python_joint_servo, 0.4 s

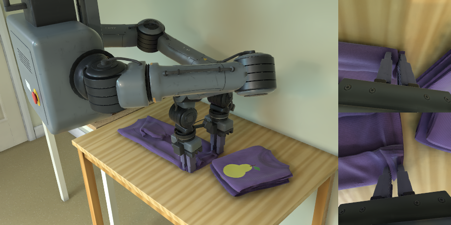R joints 92 31 -122 129 -63 -22 -8, 321 -143 16, 8 1 -100, 19 -98 0, 16. L joints 87 -15 -113 60 -69 12 -3, 464 -115 17, -6 -1 -100, 18 -98 0, 16. Torso joints 527. Base. Camera -242 -996 777, 44 76 -47, 85 -53 -5
right.servo_j([1.614, 0.547, -2.125, 2.246, -1.107, -0.376, -0.141])
right.gripper.move(0.016)
left.servo_j([1.514, -0.260, -1.977, 1.040, -1.206, 0.203, -0.048])
left.gripper.move(0.016)
torso.move(0.527)
base.move(0.000, 0.000, 0.000)

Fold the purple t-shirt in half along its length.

right.servo_j([1.605, 0.525, -2.121, 2.241, -1.110, -0.382, -0.122])
right.gripper.move(0.008)
left.servo_j([1.513, -0.238, -1.974, 1.077, -1.203, 0.182, -0.036])
left.gripper.move(0.005)
